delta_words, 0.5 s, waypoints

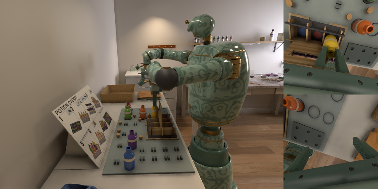R 40 291 1185, 0 100 0, -58 0 81, 110. L 69 345 912, 0 100 0, 0 0 100, 22. Base. Camera 496, -1 30 95, 100 3 0

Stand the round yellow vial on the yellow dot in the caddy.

R right 0 tipaway 0 L down 38 tipaway 0 close 21 B500500500
